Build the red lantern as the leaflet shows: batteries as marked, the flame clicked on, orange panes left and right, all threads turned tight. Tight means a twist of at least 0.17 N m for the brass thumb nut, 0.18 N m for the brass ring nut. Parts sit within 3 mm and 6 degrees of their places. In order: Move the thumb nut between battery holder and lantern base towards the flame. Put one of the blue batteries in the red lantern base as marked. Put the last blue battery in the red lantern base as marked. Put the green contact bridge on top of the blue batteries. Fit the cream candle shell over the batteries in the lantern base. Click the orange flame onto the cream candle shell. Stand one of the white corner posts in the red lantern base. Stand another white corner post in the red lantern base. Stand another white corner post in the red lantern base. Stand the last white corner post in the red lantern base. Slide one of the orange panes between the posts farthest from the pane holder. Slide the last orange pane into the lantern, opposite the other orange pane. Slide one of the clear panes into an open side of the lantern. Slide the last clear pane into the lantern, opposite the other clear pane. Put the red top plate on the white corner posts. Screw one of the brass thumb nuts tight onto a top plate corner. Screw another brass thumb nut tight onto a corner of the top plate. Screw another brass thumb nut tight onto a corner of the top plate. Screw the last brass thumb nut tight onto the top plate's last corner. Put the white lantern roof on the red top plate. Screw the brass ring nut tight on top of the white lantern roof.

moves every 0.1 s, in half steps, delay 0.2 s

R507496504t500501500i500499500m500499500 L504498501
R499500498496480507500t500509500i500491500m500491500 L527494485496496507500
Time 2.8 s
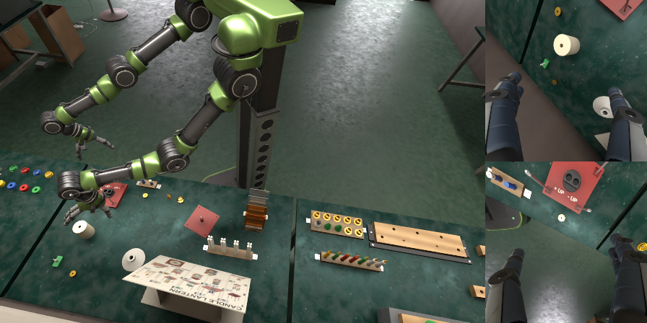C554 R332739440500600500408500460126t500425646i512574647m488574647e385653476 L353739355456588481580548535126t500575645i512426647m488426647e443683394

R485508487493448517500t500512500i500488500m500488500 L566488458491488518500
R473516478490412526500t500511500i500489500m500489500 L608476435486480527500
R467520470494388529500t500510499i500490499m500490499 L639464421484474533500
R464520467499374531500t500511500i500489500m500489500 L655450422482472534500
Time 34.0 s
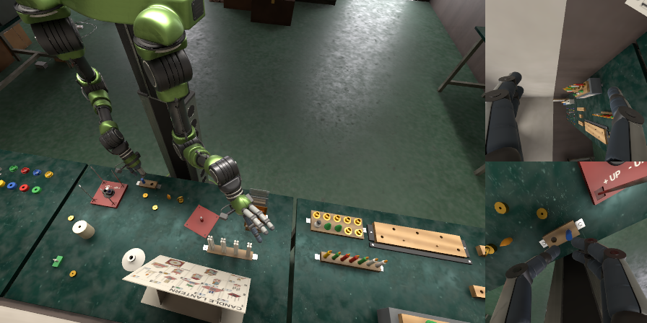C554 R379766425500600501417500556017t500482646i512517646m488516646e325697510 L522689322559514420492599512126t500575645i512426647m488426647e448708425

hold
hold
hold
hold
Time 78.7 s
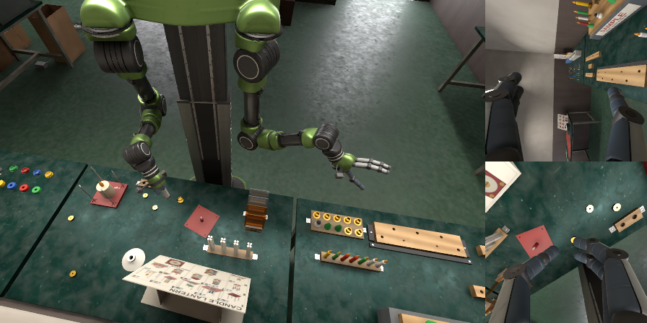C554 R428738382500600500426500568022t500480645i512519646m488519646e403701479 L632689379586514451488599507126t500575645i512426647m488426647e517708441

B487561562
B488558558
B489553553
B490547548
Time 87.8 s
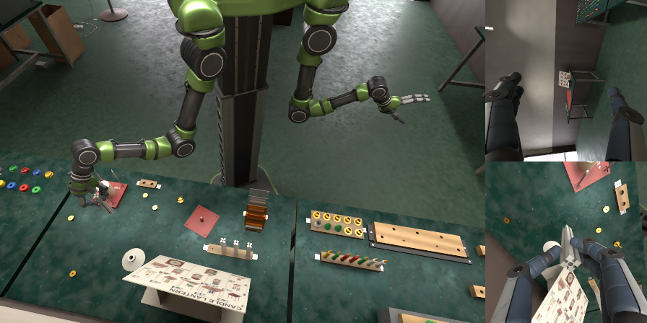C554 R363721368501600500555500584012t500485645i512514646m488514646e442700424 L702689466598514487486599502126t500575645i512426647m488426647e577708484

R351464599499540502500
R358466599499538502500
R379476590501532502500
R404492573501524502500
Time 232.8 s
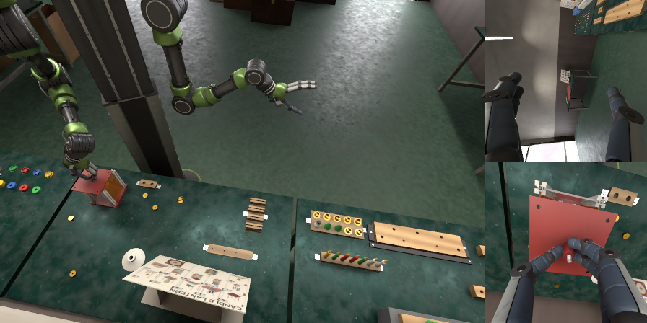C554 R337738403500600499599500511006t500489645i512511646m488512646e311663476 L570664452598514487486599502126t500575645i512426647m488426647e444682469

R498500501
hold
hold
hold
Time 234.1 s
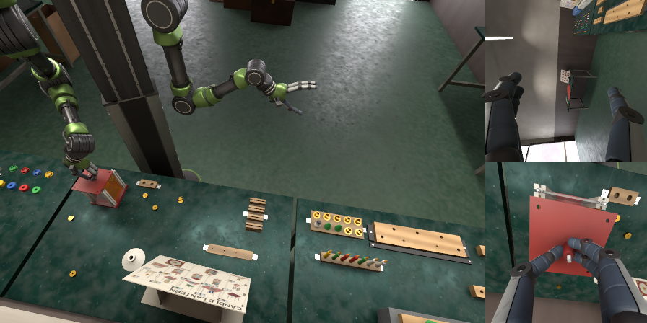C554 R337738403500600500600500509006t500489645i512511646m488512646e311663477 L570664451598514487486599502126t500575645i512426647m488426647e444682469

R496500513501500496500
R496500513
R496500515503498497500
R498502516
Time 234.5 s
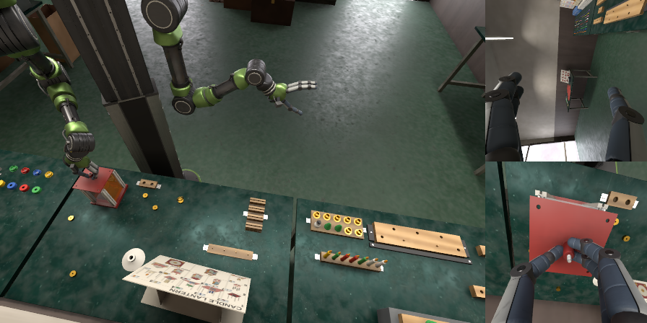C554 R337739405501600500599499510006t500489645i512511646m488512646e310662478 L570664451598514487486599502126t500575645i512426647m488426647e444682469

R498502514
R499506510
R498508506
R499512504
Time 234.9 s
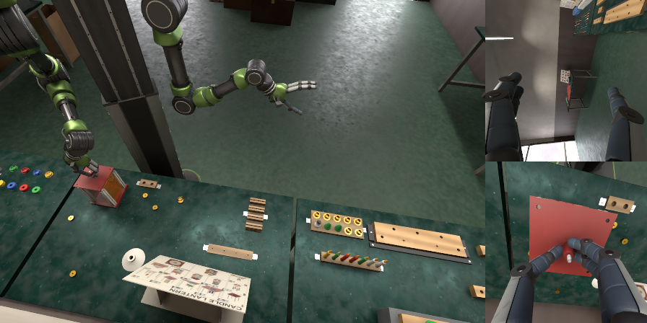C554 R337739408503600502599497511006t500489645i512511646m488512646e309660479 L570664451598514487486599502126t500575645i512426647m488426647e444682469

R499512502
R500512500
R498512499
R498514499
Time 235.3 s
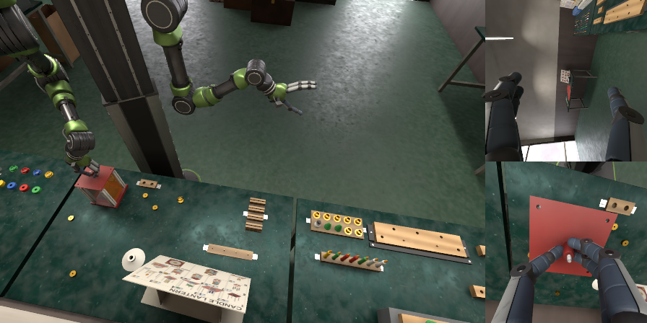C554 R337741409503600502599497511006t500489645i512511646m488512646e308660479 L570664451598514487486599502126t500575645i512426647m488426647e444682469

R498514499
R500512500
R500512500
hold
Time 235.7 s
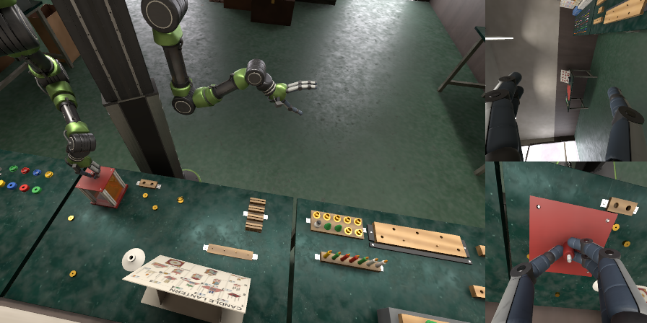C554 R336743409503600502599497511006t500489645i512511646m488512646e309660479 L570664451598514487486599502126t500575645i512426647m488426647e444682469

hold
hold
R498502499t500504499i500497499m500496499
Rt500502500i500499500m500498500
Rt500499500i500501500m500501500
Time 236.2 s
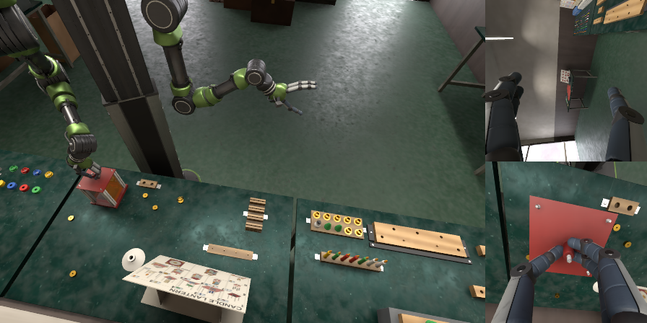C554 R337744409503600502599497511006t500489645i512511646m488512646e309661478 L570664451598514487486599502126t500575645i512426647m488426647e444682469

Rt500498500i500502500m500502500
Rt500497500i500503500m500503500
Rt500496500i500505500m500504500
Rt500490500i500512500m500511500
Ri500510500m500509500
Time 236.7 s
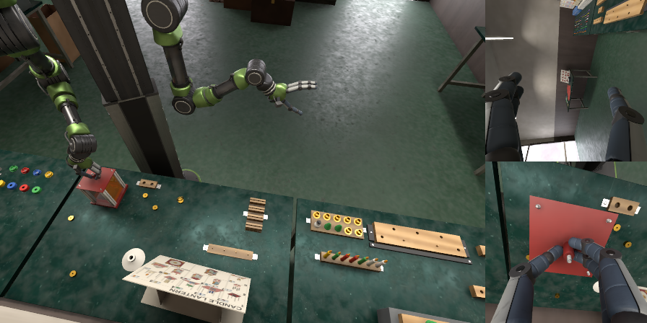C554 R336744409503600502599497511010t500486645i512513647m488514646e309661478 L570664452598514487486599502126t500575645i512426647m488426647e444682469

Rt500493500i500507500m500506500
hold
hold
R499486502
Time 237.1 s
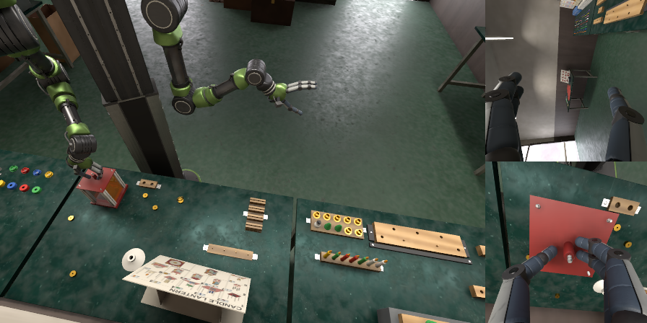C554 R336745409503600502599497511028t500477645i512523647m488523646e309661478 L570664451598514487486599502126t500575645i512426647m488426647e444682469

R499472502
R500458500
R501454498501496498500
R509452484501482498500
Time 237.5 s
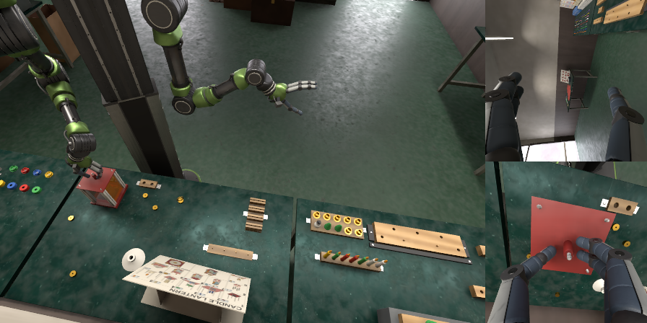C554 R336742409503600502599497511030t500476645i512523647m488523646e308660479 L570664451598514487486599502126t500575645i512426647m488426647e444682469

R519456464500462500500
R534478424498436499500
R548504389496418499500
R553526359496416499500
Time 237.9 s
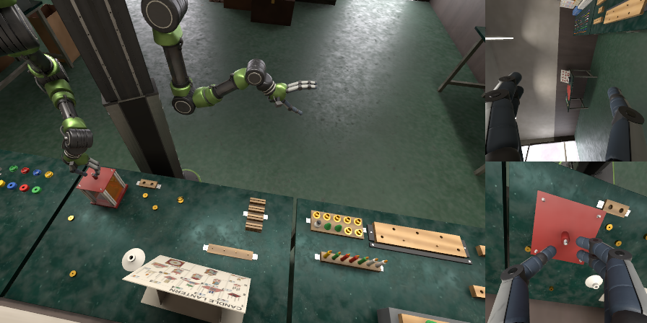C554 R338736407503600502598496519030t500476645i512523647m488523646e308660479 L570664452598514487486599502126t500575645i512426647m488426647e444682469

R551538342496424501500
R539544332496438501500
R528546329496448501500
R512546327496458501500
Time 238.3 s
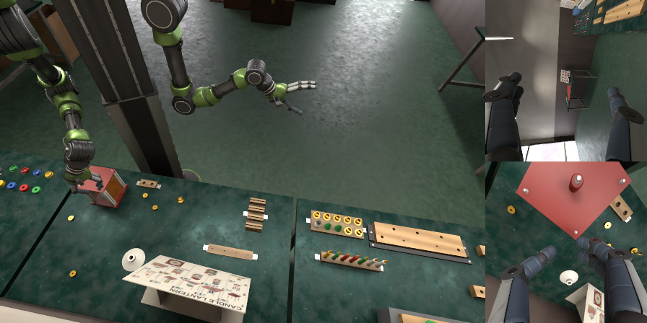C554 R347739384503600503579496561030t500476645i512523647m488523646e317669471 L570664451598514487486599502126t500575645i512426647m488426647e444682469

R500548325496464501500
R483548327496470501500
R470550329496472501500
R454552333496476501500
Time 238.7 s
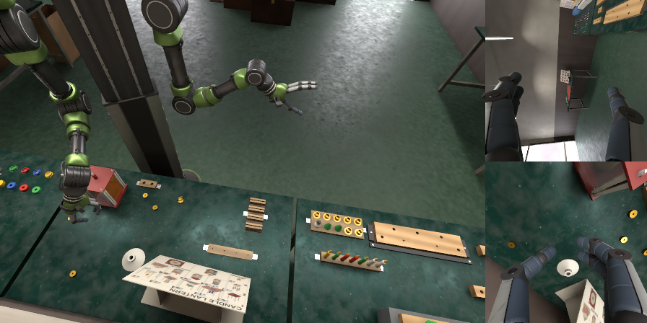C554 R349746357502600502562497578030t500476645i512523647m488523646e332678454 L570664451598514487486599502126t500575645i512426647m488426647e444682469

R444558340496478501500
R433570350496480501500
R429584363498480501500
R431600385498484501500
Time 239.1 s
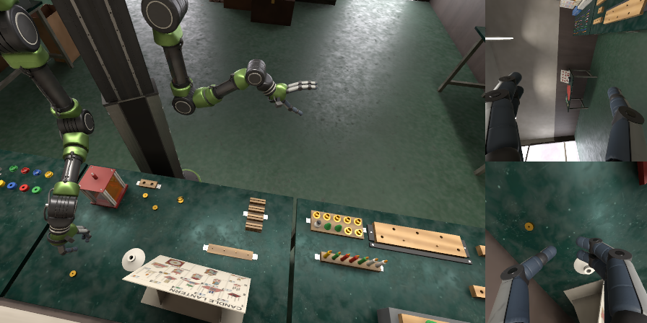C554 R344754334501600502552498585030t500476645i512523647m488523646e340682432 L570664451598514487486599502126t500575645i512426647m488426647e444682469

R441612408
R457608440
R474592468
R487562488
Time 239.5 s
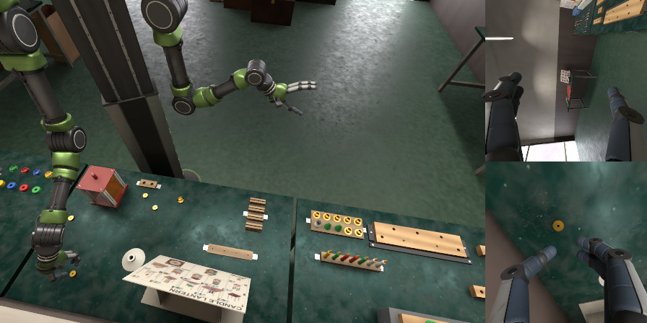C554 R334769314500600501543499590030t500476645i512523647m488523646e341680409 L570664451598514487486599502126t500575645i512426647m488426647e444682469

hold
hold
hold
hold
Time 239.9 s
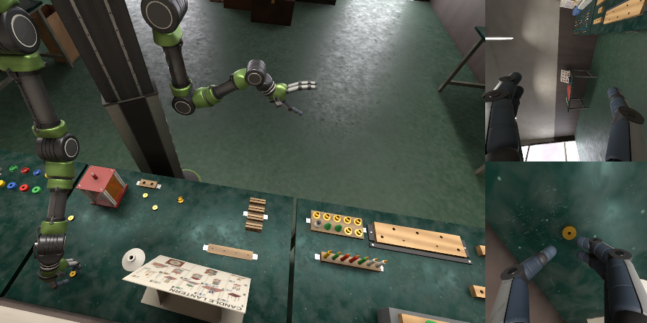C554 R330781309500600501543499590030t500476645i512523647m488523646e340677397 L570664451598514487486599502126t500575645i512426647m488426647e444682469

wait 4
R501498502
hold
hold
hold
R488504511
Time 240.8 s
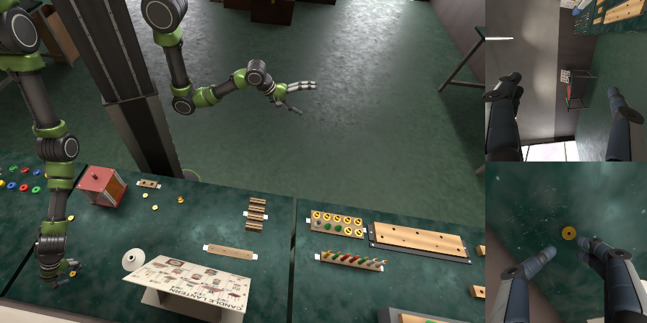C554 R331781309500600500543500590030t500476645i512523647m488523646e340677397 L570664451598514487486599502126t500575645i512426647m488426647e444682469

R480512519498500499500
R477522523
R482528518
R488530511
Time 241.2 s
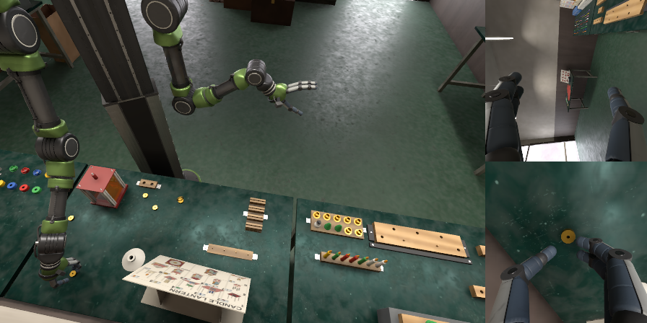C554 R330782310500600500543500590030t500476645i512523647m488523646e340677398 L570664451598514487486599502126t500575645i512426647m488426647e444682469

R495528505
R498520501
R499510502
hold
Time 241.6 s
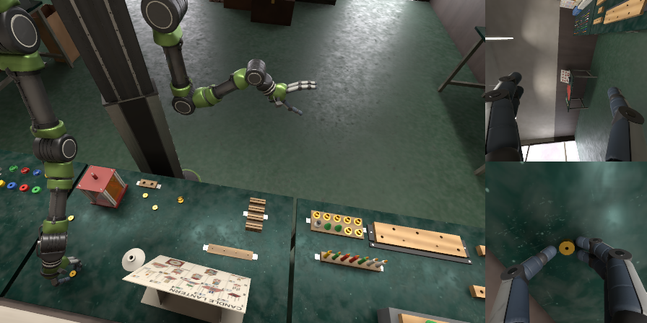C554 R327787312500600500543500590030t500476645i512523647m488523646e339677396 L570664451598514487486599502126t500575645i512426647m488426647e444682469

hold
hold
hold
Rt500504500i500496500m500496500
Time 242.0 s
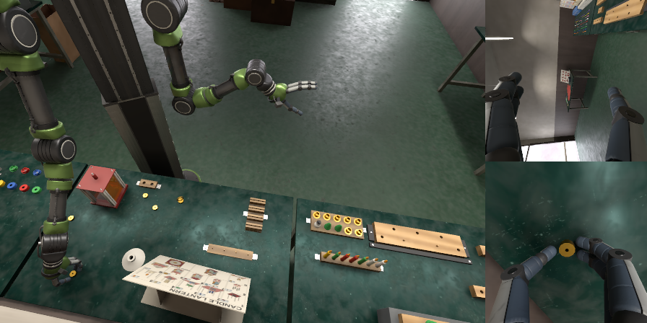C554 R327788312500600500543500590030t500476645i512523647m488523646e339676394 L570664451598514487486599502126t500575645i512426647m488426647e444682469

Rt500505500i500495500m500495500
hold
Rt500505500i500495500m500495500
Rt500505500i500495500m500495500
Rt500505500i500495500
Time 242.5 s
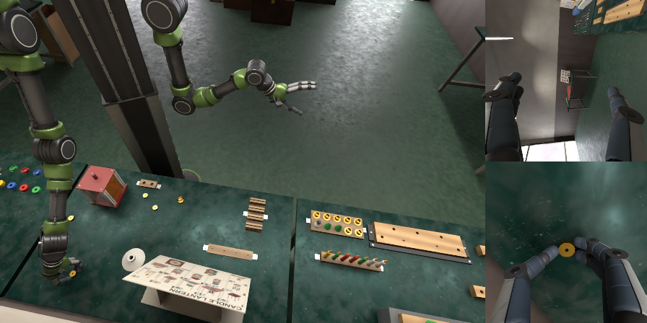C554 R327788312500600500543500590021t500480645i512519647m488519646e339676394 L570664451598514487486599502126t500575645i512426647m488426647e444682469

Rt500501500i500499500m500499500
Rt500504498i500497499m500498499
Rt500507497i500495498m500495498
Rt500510496i500493497m500494497
R499498502t500509497m500494498
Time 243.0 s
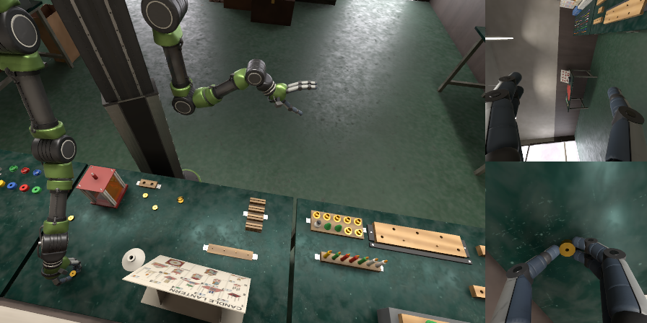C554 R327788312500600500543500590018t500482646i512517647m488517647e339676394 L570664451598514487486599502126t500575645i512426647m488426647e444682469

R498484501
R498466501
R498436501
R499408502
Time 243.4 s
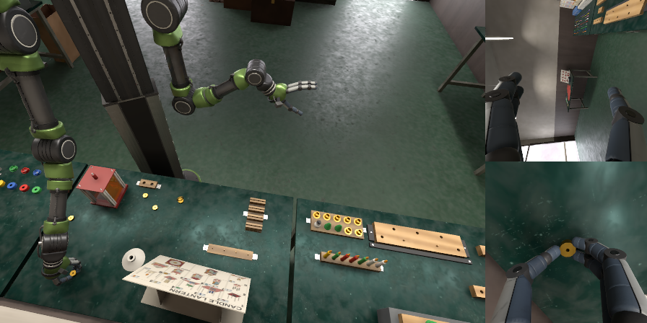C554 R327787313500600500543500590016t500484645i512517646m488516646e339676395 L570664451598514487486599502126t500575645i512426647m488426647e444682469

R501378502
R501358502
R501346502
R501340502
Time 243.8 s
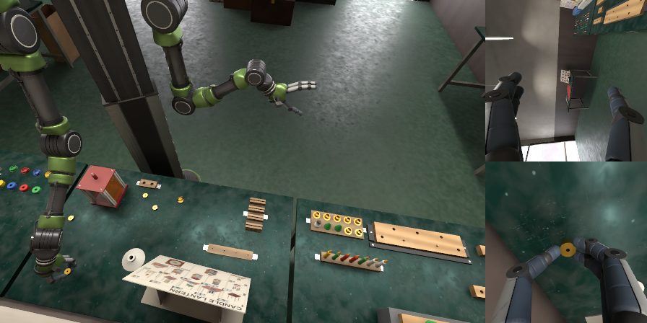C554 R327775312500600499543500590016t500484645i512517646m488516646e339679405 L570664451598514487486599502126t500575645i512426647m488426647e444682469

R501338502
R501342502
R499354502
R499374502
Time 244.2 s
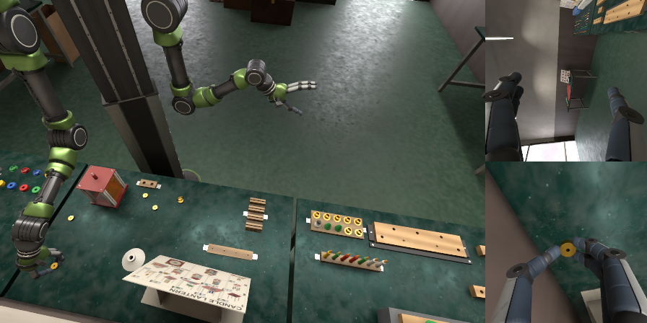C554 R327751312500600499543501590016t500484645i512517647m488516646e340681414 L570664451598514487486599502126t500575645i512426647m488426647e444682469

R499414502
R499452502
hold
hold
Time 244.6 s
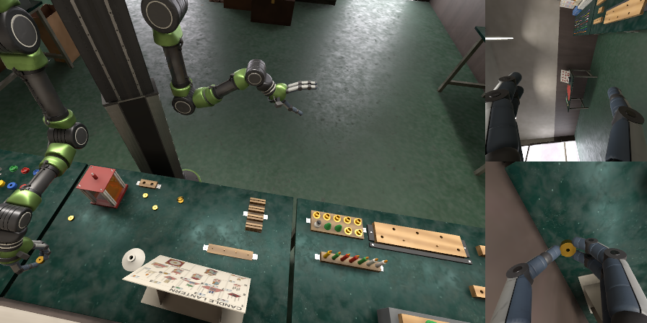C554 R327730313500600499543501590016t500484645i512517647m488516646e340681415 L570664451598514487486599502126t500575645i512426647m488426647e444682469

hold
hold
hold
B498505495
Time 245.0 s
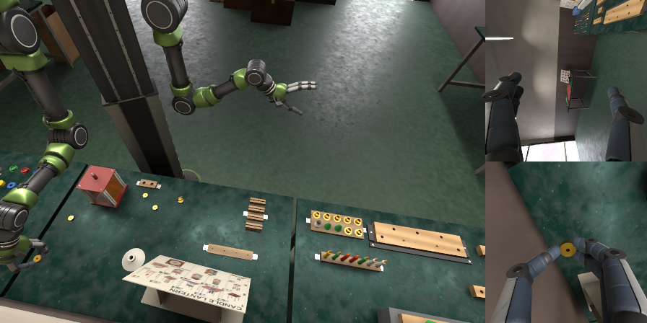C554 R328728313500600500543500590016t500484645i512517647m488516646e340681414 L570664451598514487486599502126t500575645i512426647m488426647e444682469

B493514486
B488525476
B484534468
B480543460
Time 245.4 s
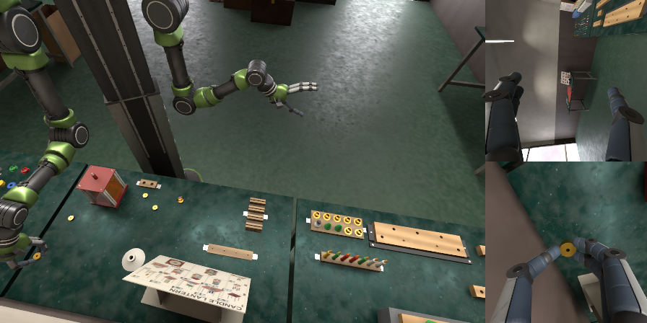C554 R325729316501600500546500589016t500484645i512517646m488516646e341681417 L571663448598514484486599503126t500575645i512426647m488426647e446682470

B477550453
B475556448
B474559444
B474561442
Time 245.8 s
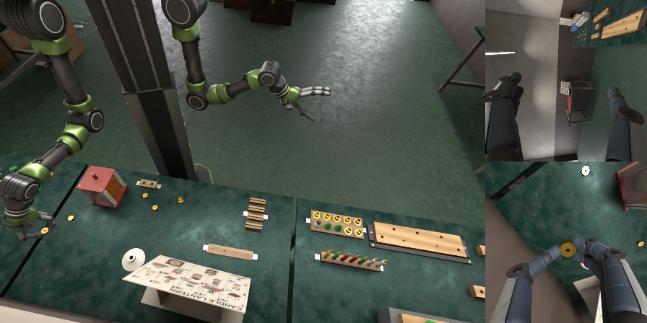C554 R322728341500600500556500583016t500484645i512517646m488516646e349681437 L583664441595514472487599504126t500575645i512426647m488426647e460682477

B474561442
Rt500507498i500492498m500494498 B474559444
B475555447
R499498502 B477550452
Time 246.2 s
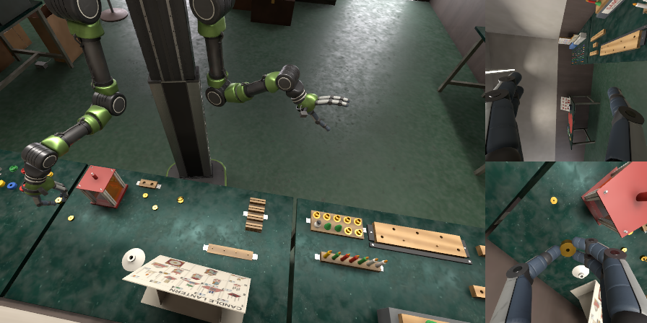C554 R322728369500600500568500573016t500484645i512517647m488516646e365681462 L595664429590514458487599506126t500575645i512426647m488426647e481682484

B480544459
B484535466
B488526475
B492516485
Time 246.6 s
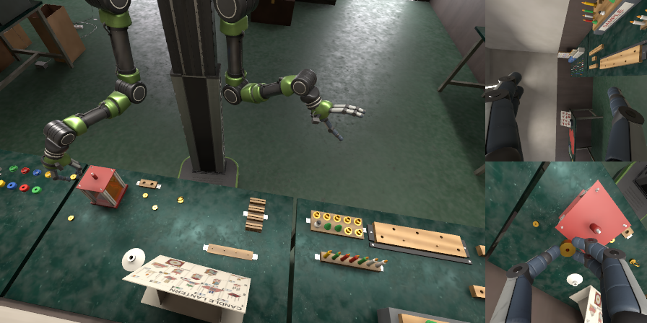C554 R327727399500600499579501561016t500483645i512517647m488516646e381681482 L606664415582514444488599508126t500575645i512426647m488426647e499682486

hold
hold
R492504498 B500500500
R480512484500496500500
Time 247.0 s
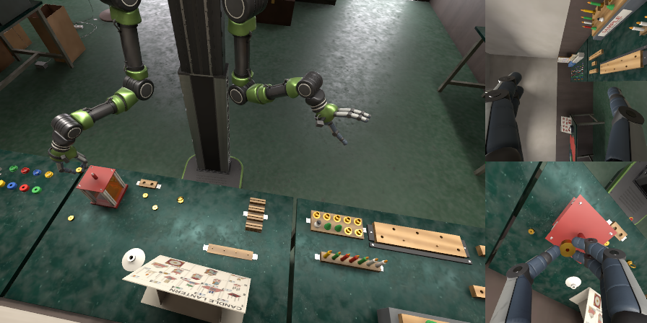C554 R329727406500600499581500558016t500483645i512517647m488516646e388681489 L608664411580514441489599509126t500575645i512426647m488426647e506682487

R468522468500494500500
R463542462500494500500
R464562465
R474570476
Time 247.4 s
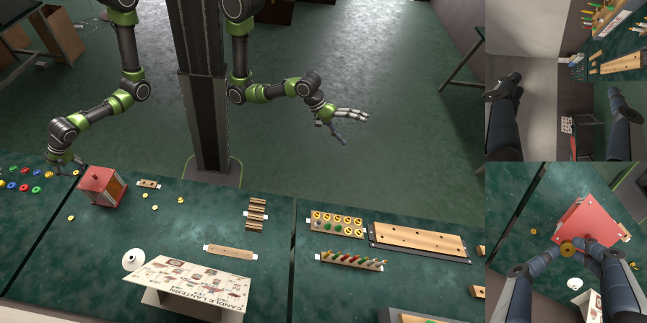C554 R325729403500600500580500560016t500483645i512517647m488516646e386681487 L607664410580514441489599509126t500575645i512426647m488426647e506682487

R483562487
R493542496
R498520501
hold
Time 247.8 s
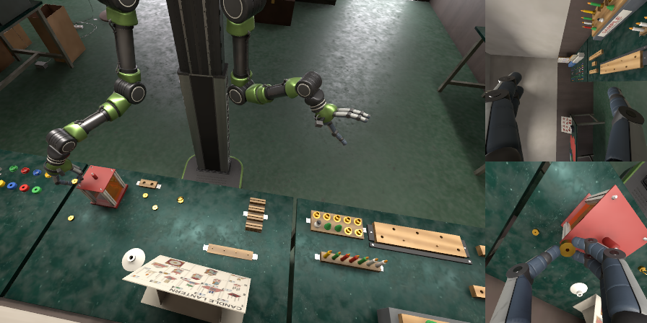C554 R321741398501600500579499561016t500483645i512517647m488516646e382679481 L607664410580514441489599509126t500575645i512426647m488426647e506682487

hold
hold
hold
hold
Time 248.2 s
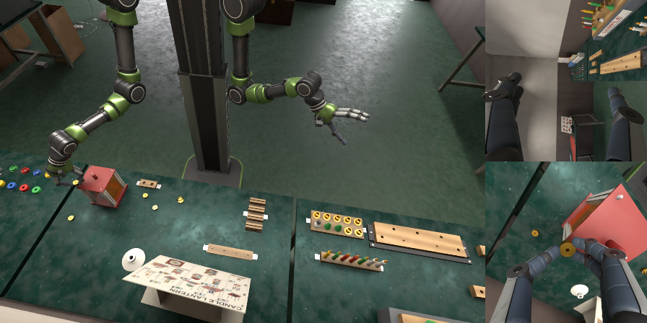C554 R321742398500600500579500561016t500483645i512517647m488516646e382679481 L608664411580514441489599509126t500575645i512426647m488426647e506682487

hold
hold
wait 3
R504498501
R506498500
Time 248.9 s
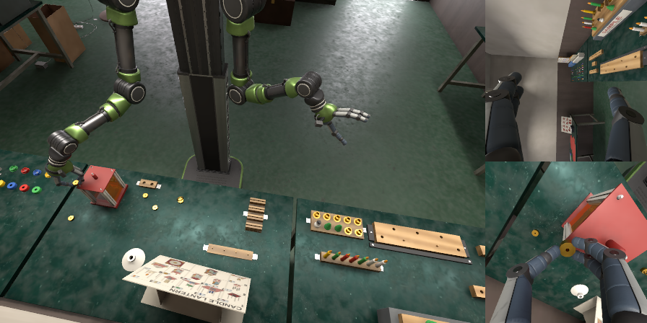C554 R321742398500600500579500561016t500483645i512517647m488516646e382679481 L607664410580514441489599509126t500575645i512426647m488426647e506682487

R509498498
R509500498
R506502500
R504506501
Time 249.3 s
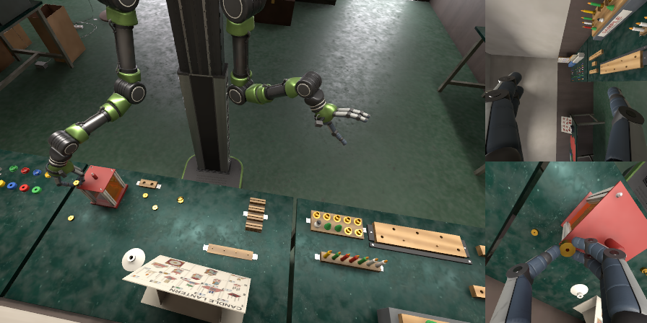C554 R322742398500600500579500561016t500483645i512517647m488516646e382679481 L607664410580514441489599509126t500575645i512426647m488426647e506682487

R501510502
R499512502
R499512502
R499512502
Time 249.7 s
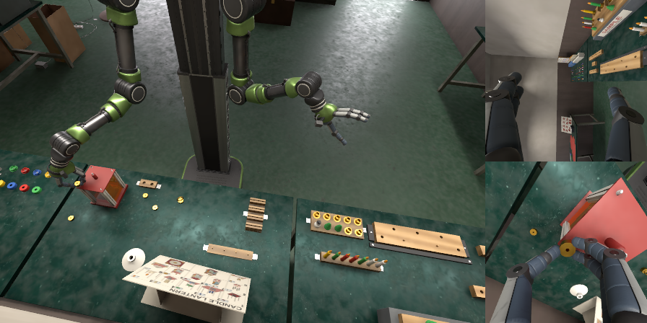C554 R322743398500600500579500561016t500483645i512517647m488516646e383679481 L607664410580514441489599509126t500575645i512426647m488426647e506682487

hold
hold
hold
hold
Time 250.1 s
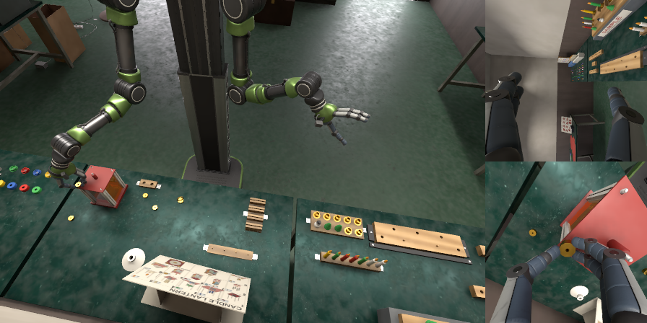C554 R322745398500600500579500561016t500483645i512517647m488516646e382679481 L607664410580514441489599509126t500575645i512426647m488426647e506682487

hold
hold
R499502504
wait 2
R497502503500538500500
R497502503500578500500
R495502503500610500500
R495502503500624500500
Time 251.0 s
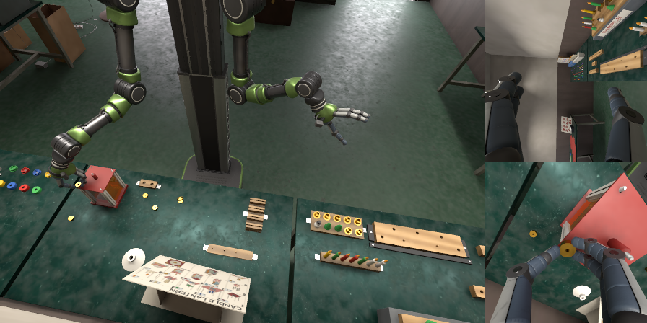C554 R322745398500600500582500558016t500483645i512516647m488516646e382679480 L608664410580514441489599509126t500575645i512426647m488426647e506682487

R496502505501628502500
R496502505501630502500
R496502505501630502500
R496500505502632501500i500492497
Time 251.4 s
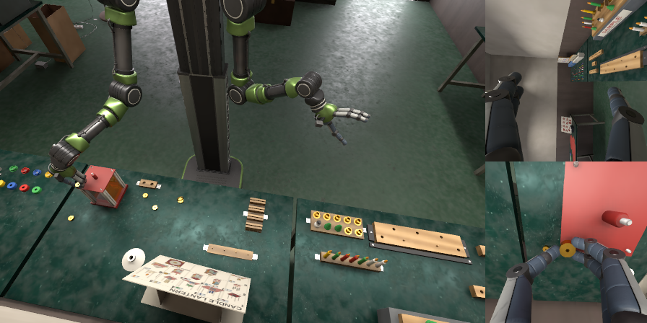C554 R322745398502600499600498501015t500483645i512516647m488516646e380677473 L608664410580514441489599509126t500575645i512426647m488426647e506682487

R498500506502632501500
R499500504502632501500
R499500504504630499500
R499500504504630499500
